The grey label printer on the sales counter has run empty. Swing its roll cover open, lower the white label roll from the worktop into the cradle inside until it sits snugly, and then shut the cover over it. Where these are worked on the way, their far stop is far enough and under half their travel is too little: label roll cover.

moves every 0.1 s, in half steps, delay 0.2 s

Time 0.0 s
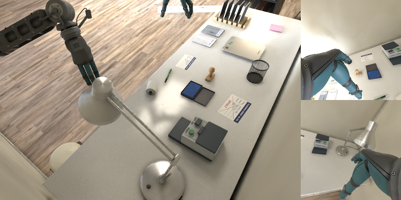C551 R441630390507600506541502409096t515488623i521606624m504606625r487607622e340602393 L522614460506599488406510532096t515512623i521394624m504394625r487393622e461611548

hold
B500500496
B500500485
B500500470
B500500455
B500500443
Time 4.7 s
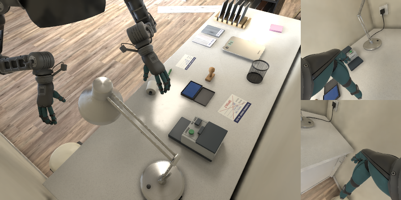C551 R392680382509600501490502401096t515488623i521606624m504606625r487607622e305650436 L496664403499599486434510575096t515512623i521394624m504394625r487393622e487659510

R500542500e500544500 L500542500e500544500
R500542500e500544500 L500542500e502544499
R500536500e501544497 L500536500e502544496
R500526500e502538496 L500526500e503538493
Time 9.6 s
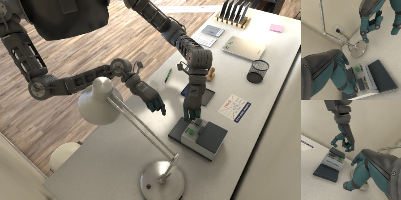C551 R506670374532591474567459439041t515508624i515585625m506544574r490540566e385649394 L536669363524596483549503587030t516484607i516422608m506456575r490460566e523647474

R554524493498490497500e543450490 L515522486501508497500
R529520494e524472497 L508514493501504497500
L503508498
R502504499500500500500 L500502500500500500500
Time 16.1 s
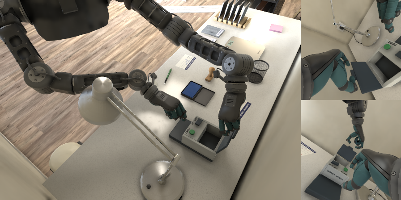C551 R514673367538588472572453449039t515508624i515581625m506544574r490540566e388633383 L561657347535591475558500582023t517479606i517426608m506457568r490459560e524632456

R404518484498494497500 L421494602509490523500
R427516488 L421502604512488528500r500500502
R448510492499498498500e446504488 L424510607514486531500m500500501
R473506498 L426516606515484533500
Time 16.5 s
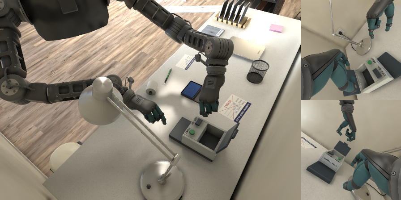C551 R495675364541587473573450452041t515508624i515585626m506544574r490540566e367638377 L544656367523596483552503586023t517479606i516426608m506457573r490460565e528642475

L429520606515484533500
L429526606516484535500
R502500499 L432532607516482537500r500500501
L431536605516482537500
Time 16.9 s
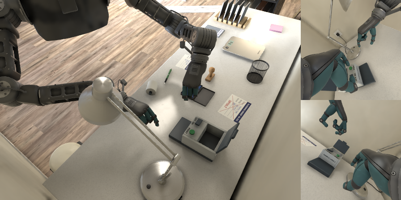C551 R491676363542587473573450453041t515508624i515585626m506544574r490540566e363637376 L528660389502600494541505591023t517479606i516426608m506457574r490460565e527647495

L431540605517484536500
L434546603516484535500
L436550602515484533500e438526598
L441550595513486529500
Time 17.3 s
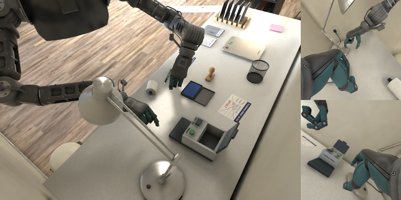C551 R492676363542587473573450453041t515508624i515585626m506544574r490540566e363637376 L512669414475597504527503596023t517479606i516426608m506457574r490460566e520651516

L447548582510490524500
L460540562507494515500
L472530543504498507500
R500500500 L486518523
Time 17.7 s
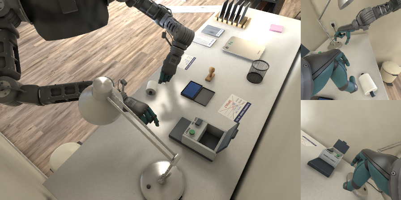C551 R491676363542587473573450453041t515508624i515585626m506544574r490540566e363637376 L502677429461592507520501598023t517479606i516426608m506457574r490460566e507655533

hold
hold
hold
hold
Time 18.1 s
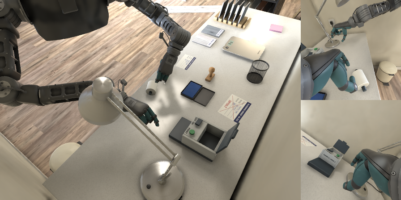C551 R491676363542587473573450453041t515508624i515585626m506544574r490540566e363637376 L500679431460591508520500598023t517479606i516426608m506457574r490460566e504655536

Lt500502504i499497505
Lt501509512i498488513
Lt501520517i499477516
Lt500527512i500475510
Lt501523504i501485503
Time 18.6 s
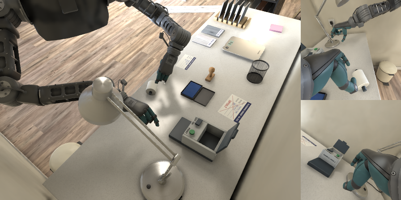C551 R491676363542587473573450453041t515508624i515585626m506544574r490540566e363637376 L500679431460591508520500598039t518489619i514412622m506457574r490460566e504655535

Lt499512500i501492499
Lt498504500i500497499
Lt497502500
L500502500t499493501i500504501
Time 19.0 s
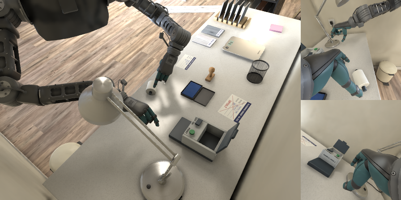C551 R491676363542587473573450453041t515508624i515585626m506544574r490540566e363637376 L500679431460591508520500598070t517511623i515395624m506457574r490460566e504655535

L496516500500498500500t500489501i500510502
L491534501t500493501
L487548501t500495500i500507500
L488552503t500494501i500506501r500499499
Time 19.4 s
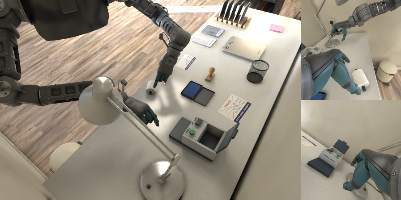C551 R491676363542587473573450453041t515508624i515585626m506544574r490540566e363637376 L499683431460591508520500598057t516502625i515403626m506457574r490460566e503655536

L490548503t500498500i500501500r500499500
L492538502
L496524500
hold
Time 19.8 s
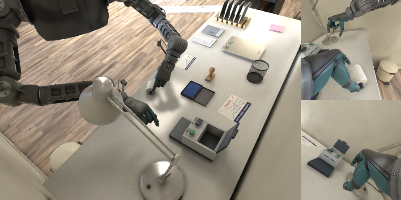C551 R491676363542587473573450453041t515508624i515585626m506544574r490540566e363637376 L497692432460591508519500598052t516499625i515407626m506457574r490459566e499657537

hold
hold
Lt500490500i500510500
Lt500489500i500511500
Lt500489500i500510500
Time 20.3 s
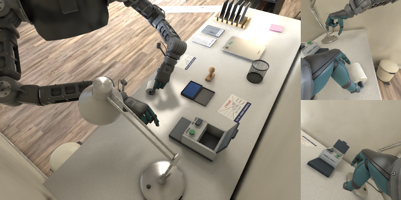C551 R491676363542587473573450453041t515508624i515585626m506544574r490540566e363637376 L497693432460591508519500598053t516500625i515406626m506457574r490459566e499657537

Lt500490500i500511500
Lt499500500i500502500
Lt500493499i501509499m500500498r500500498
Lt501484498i502516498m500500497r500500497
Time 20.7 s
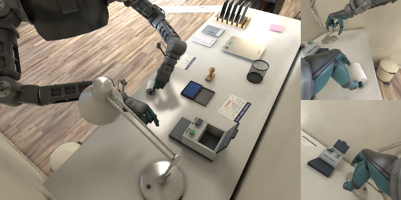C551 R491676363542587473573450453041t515508624i515585626m506544574r490540566e363637376 L497693432460591508519500598037t515489625i515418626m506457574r490459566e499657537

Lt501481498i501518498m500500497
Lt501478497i501521497m500500497r500500497
Lm500500497r500500497
Lm500500497
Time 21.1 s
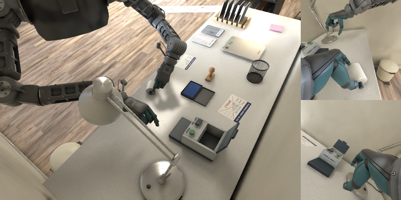C551 R491676363542587473573450453041t515508624i515585626m506544574r490540566e363637376 L497693432460591508519500598036t515489624i515419625m506457571r490459563e499657537

Lt502478497m500500497r500500497
hold
L502492496m500500497r500499497
L505478490
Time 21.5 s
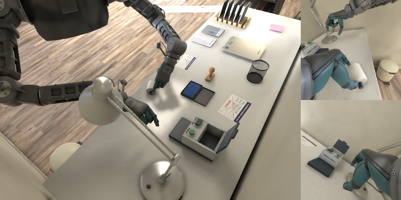C551 R491676363542587473573450453041t515508624i515585626m506544574r490540566e363637376 L497693432460591508519500598035t515488624i515419625m506457567r490459560e499657537

L514458477498502497500
L524440462498504492500m500499498r500499498
L535426446494506487500
L546422430491510482500
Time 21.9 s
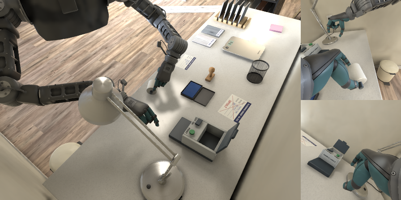C551 R491676363542587473573450453041t515508624i515585626m506544574r490540566e363637376 L499688429462592508520500598036t515488624i514419625m506457565r490458557e504656533

L552424417489514478500e568486412
L557430409489516474500e566482404
L559438405487516471500e557476402
L561446404486516469500e547474404
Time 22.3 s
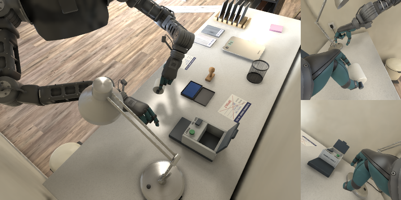C551 R491676363542587473573450453041t515508624i515585626m506544574r490540566e363637376 L509672414475597505528503596036t515488624i514419625m506456563r490457556e518653516

L563454403485516467500e535476404
L564462401485518467500
L564470398483518468500
L566476397483518468500
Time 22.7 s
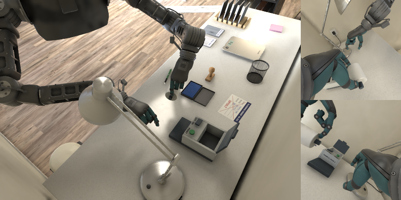C551 R491676363542587473573450453041t515508624i515585626m506544574r490540566e363638376 L522662394498600497540504591036t515488624i514419625m506456563r490457556e526648496

L566488397486516469500
L566500397487516471500
L562514402487514475500
L556526412489510478500t500478497m500499500
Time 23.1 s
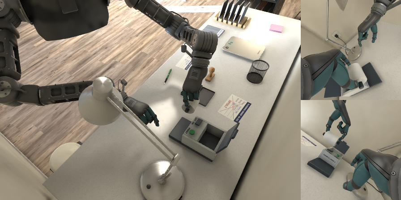C551 R491676363542587473573450453041t515508624i515585626m506544574r490540566e363637376 L539658369520597485553502584036t516488624i514419625m506456563r490457556e527643477

L545532431493508485500
L531532451495504491500
L518526472
L507514489
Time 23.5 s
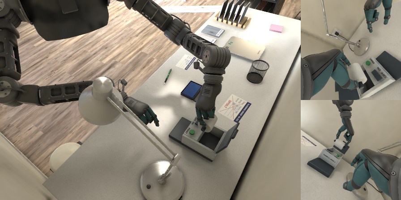C551 R491676363542587473573450453041t515508624i515585626m506544574r490540566e363637376 L548663355529593479559500581036t515488624i514419625m506455563r490457556e525640464

hold
hold
hold
hold
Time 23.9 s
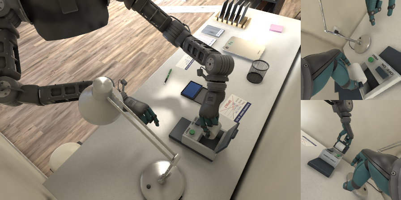C551 R491676363542587473573450453041t515508624i515585626m506544574r490540566e363637376 L550665353530593478559500581036t515488624i514419625m506455563r490457556e524640463

L503518498
L505540497
L503560498
L502568499
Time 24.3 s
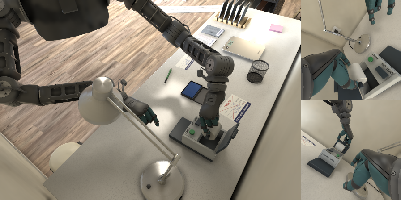C551 R491676363542587473573450453041t515508624i515585626m506544574r490540566e363637376 L550669352530593478558500581036t515488624i514419625m506455563r490457556e523641463

L502566499
L499558498
L500544500
L500532500
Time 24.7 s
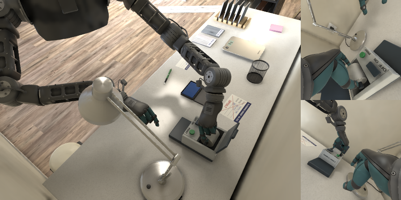C551 R491676363542587473573450453041t515508624i515585626m506544574r490540566e363637376 L550683352530593478558500581036t515488624i514419625m506455563r490457556e521644463

L500518500
hold
hold
hold
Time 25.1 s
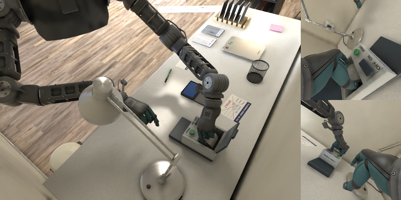C551 R491676363542587473573450453041t515508624i515585626m506544574r490540566e363637376 L550687352530593478558500581036t515488624i514419625m506455563r490457556e520646463

Lt500489499i501511499
Lt501500500i500501500
Lt500502500i500498500
Lt500504500i500496500
Li500497500
L500500500
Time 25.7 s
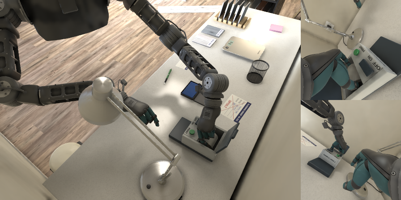C551 R491676363542587473573450453041t515508624i515585626m506544574r490540566e363637376 L550687352530593478558500581041t515492624i514417626m506455563r490457556e520646463

L498490501i500498500
L497472502
L495452503499498498500t500499500i500498500m500500501r500500501
L498436501t500499500m500501505r500501505
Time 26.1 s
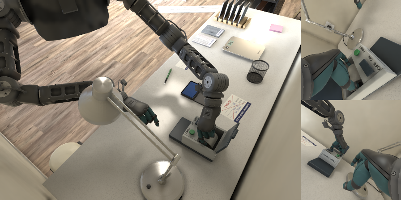C551 R491676363542587473573450453041t515508624i515585626m506544574r490540566e363637376 L550685352530593478558500581043t515493624i514415626m506455563r490457556e520645464

L507424496498500497500i501500500m500500506
L523412484495500491500m500500506r500501505
L541414471493500488500m500500505r500501505
L557428459494500490500m500501504r500501505
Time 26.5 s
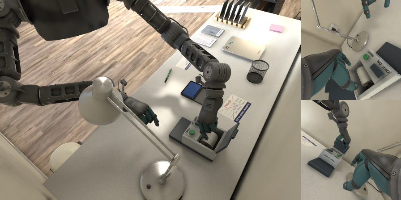C551 R491676363542587473573450453041t515508624i515585626m506544574r490540566e363637376 L552669351533591476558500582042t515492624i515414626m506455569r490459561e523641463

L564452452494500494500m500501503
L566476451m500501502
L559500459
L536526474m500500501
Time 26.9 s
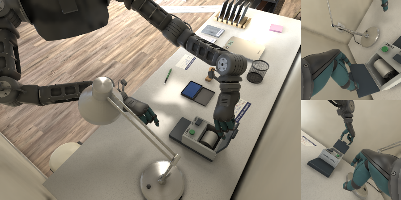C551 R491676363542587473573450453041t515508624i515585626m506544574r490540566e363637376 L564659342538589473558500582042t515492624i515415626m506456573r490460566e523630451

L507544496
L473540521
L447524539
L431520552
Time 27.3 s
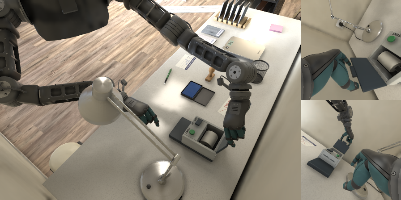C551 R491676363542587473573450453041t515508624i515585626m506544574r490540566e363637376 L567664340538588473558500582042t514492624i515415625m506456574r490460566e521628448

L426530555
L435538547
L447548537500500500500
L463552527
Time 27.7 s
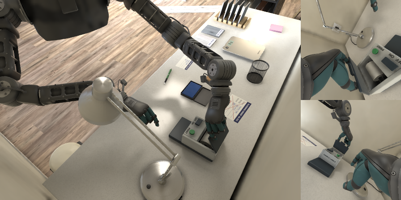C551 R491676363542587473573450453041t515508624i515585626m506544574r490540566e363637376 L553670350538588473558500582042t515492624i515414626m506456574r490460566e523643464

L473552521
L485542514
L492534510
L495532508
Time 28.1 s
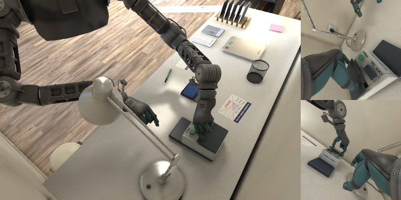C551 R491676363542587473573450453041t515508624i515585626m506544574r490540566e363637376 L547679355538588472558500582042t514492624i515415625m506456574r490460566e521648471

L496540509
L496540509t504499500
Lt506499500
L498534508t507499501i503500501
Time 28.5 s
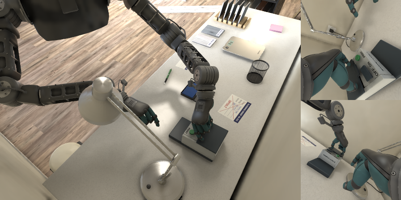C551 R492676363542587473573450453041t515508624i515585626m506544574r490540566e363637376 L546681355539587471557502582042t510493624i513415625m506456574r490460566e521649473

Lt509498501i504500501
L498532508t509504501i504494501
L495518508t509518500i505481499
L491500508t509524498i506476497
L487470510t510523496i506479495
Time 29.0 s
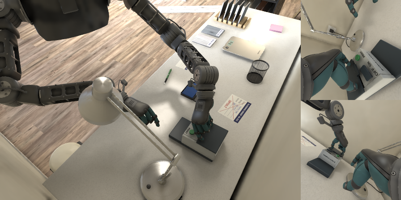C551 R492676363542587473573450453041t515508624i515585626m506544574r490540566e363638376 L547681355539588471558501582048t511496625i514408626m506456574r490460566e521650473

L487436513t508514495i504489496
L479414527t499502499i498500500
L466416544501500502500t495496501i496505502
L461428554t495494502i496506502
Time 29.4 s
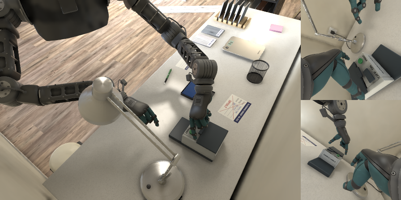C551 R492676363542587473573450453041t515508624i515585626m506544574r490540566e363637376 L543670359538588473558500582082t521519620i519388621m506456574r490460566e523647475

L464436552t498496502
L472450543503500501500t498498501i499502501
L480464529
L489484513
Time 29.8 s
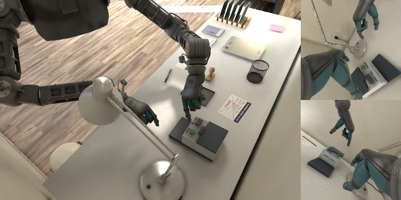C551 R491676363542587473573450453041t515508624i515585626m506544574r490540566e363637376 L536657369538589473558500582073t516513623i515394623m506456574r490460566e527645483

L496496505
hold
hold
hold
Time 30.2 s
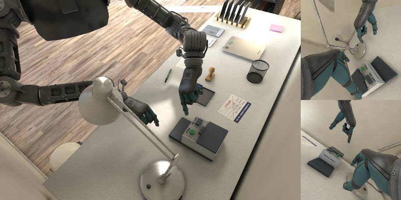C551 R491676363542587473573450453041t515508624i515585626m506544574r490540566e363637376 L534655371538589474558500582072t515513623i515395624m506456574r490460566e528645484

hold
hold
hold
hold
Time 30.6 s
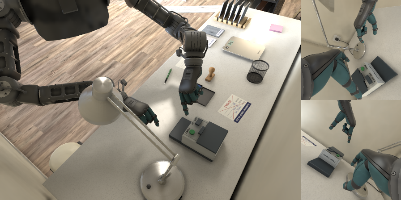C551 R491676363542587473573450453041t515508624i515585626m506544574r490540566e363637376 L534655371538589474558500582072t515513623i515395624m506456574r490460566e528645484

hold
hold
hold
hold
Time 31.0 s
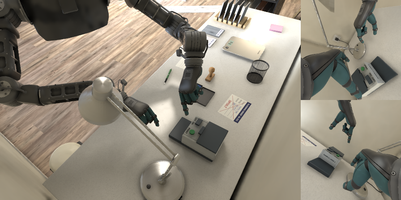C551 R491676363542587473573450453041t515508624i515585626m506544574r490540566e363637376 L534655371538589474558500582072t515513623i515395624m506456574r490460566e528645484

done
